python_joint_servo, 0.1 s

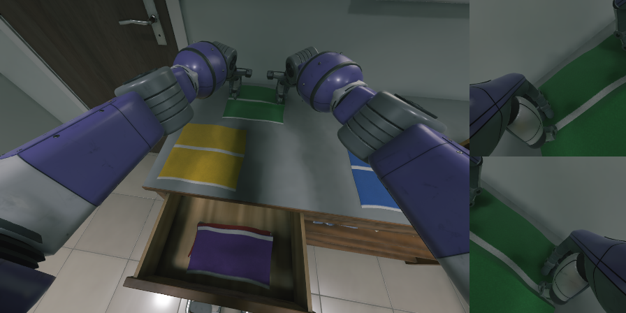R joints 105 6 -70 31 49 -51 28, 761 -94 814, 1 0 -100, 100 2 1, 14, tips 16 37 122, 21 62 124, 4 68 125, -13 64 122. L joints 107 1 -69 19 56 -46 15, 768 89 814, 1 0 -100, -100 10 -1, 14, tips 16 -36 122, 21 -63 124, 4 -67 124, -13 -65 122. Torso joints 359. Base. Head 8 56. Camera 176 10 1226, 55 8 -83, 14 -99 0
right.servo_j([1.834, 0.108, -1.220, 0.543, 0.860, -0.888, 0.494])
right.gripper.move(0.014)
right.move_thumb(0.016, 0.037, 0.122)
right.move_index(0.021, 0.062, 0.124)
right.move_middle(0.004, 0.068, 0.125)
right.move_ring(-0.013, 0.064, 0.122)
left.servo_j([1.865, 0.020, -1.196, 0.334, 0.979, -0.807, 0.270])
left.gripper.move(0.014)
left.move_thumb(0.016, -0.036, 0.122)
left.move_index(0.021, -0.063, 0.124)
left.move_middle(0.004, -0.067, 0.124)
left.move_ring(-0.013, -0.065, 0.122)
torso.move(0.359)
base.move(0.000, 0.000, 0.000)
head.move(0.140, 0.978)

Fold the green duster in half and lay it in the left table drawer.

right.servo_j([1.831, 0.108, -1.221, 0.543, 0.862, -0.889, 0.495])
right.gripper.move(0.000)
right.move_thumb(0.018, 0.056, 0.114)
right.move_index(0.020, 0.051, 0.120)
right.move_middle(0.005, 0.059, 0.122)
right.move_ring(-0.013, 0.061, 0.122)
left.servo_j([1.864, 0.021, -1.197, 0.337, 0.979, -0.809, 0.272])
left.gripper.move(0.000)
left.move_thumb(0.018, -0.056, 0.114)
left.move_index(0.021, -0.051, 0.120)
left.move_middle(0.004, -0.059, 0.122)
left.move_ring(-0.013, -0.063, 0.122)
head.move(0.139, 0.976)
